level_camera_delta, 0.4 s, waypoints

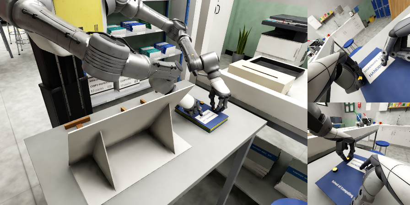R 198 527 758, 30 85 44, 81 2 -58, 73, tips 9 -12 132, 17 108 135, 7 47 81, -11 43 72. L 325 525 770, 2 100 -2, -51 3 86, 8, tips 16 -36 133, 25 -59 135, 7 -60 135, -11 -45 62. Base. Camera 565, 2 55 84, 100 -4 0

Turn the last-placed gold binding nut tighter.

R499512500500500502484t501506502i496490501m500500500r500500500 L502500500500508501492t500491498i499505499m499505498r500498499 B500500500
